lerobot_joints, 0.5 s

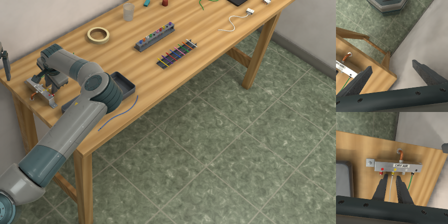R joints -59 139 46 94 107 -50 89, 715 -289 28, 29 14 -95, 67 68 30, 26. L joints 82 -7 -49 52 55 -116 49, 721 -58 68, 0 0 -100, 0 100 0, 128. Torso joints 544. Camera -481 -541 1379, 62 -12 -77, -4 -99 12
{"right_j1.pos": -59.4, "right_j2.pos": 139.1, "right_j3.pos": 46.4, "right_j4.pos": 94.1, "right_j5.pos": 106.5, "right_j6.pos": -49.8, "right_j7.pos": 89.0, "right_grip.pos": 20, "left_j1.pos": 81.8, "left_j2.pos": -7.5, "left_j3.pos": -49.3, "left_j4.pos": 52.5, "left_j5.pos": 55.0, "left_j6.pos": -115.8, "left_j7.pos": 48.6, "left_grip.pos": 100, "t1.pos": 543.8}

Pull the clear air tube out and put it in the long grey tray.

{"right_j1.pos": -59.5, "right_j2.pos": 139.1, "right_j3.pos": 46.5, "right_j4.pos": 94.0, "right_j5.pos": 106.6, "right_j6.pos": -49.9, "right_j7.pos": 88.9, "right_grip.pos": 0, "left_j1.pos": 81.9, "left_j2.pos": -7.5, "left_j3.pos": -49.3, "left_j4.pos": 52.4, "left_j5.pos": 55.0, "left_j6.pos": -115.9, "left_j7.pos": 48.6, "left_grip.pos": 100, "t1.pos": 543.2}
